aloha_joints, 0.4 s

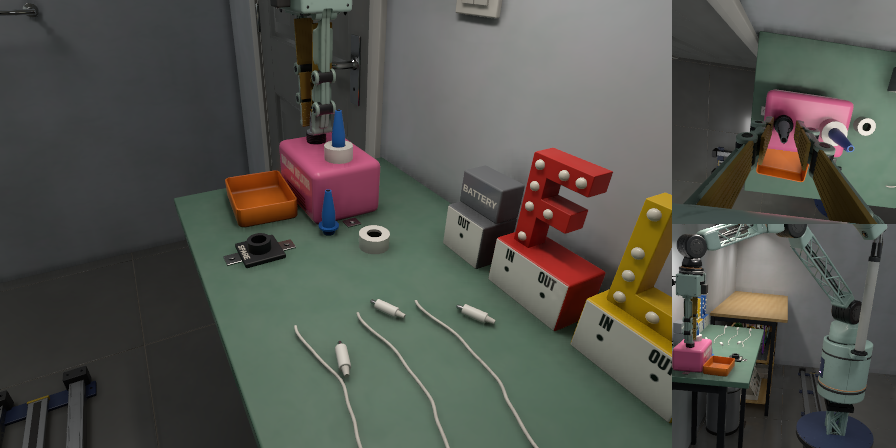R joints -41 46 65 0 69 -140, 753 617 142, 0 0 -100, 1 -100 0, 38. Torso joints 11. Camera 469 -69 369, 36 78 -51, 90 -43 -1
[-0.707, 0.801, 1.143, -0.003, 1.201, -2.439, 0.22, 0.011]

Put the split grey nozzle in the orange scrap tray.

[-0.707, 0.801, 1.144, -0.003, 1.199, -2.439, 0.07, 0.011]
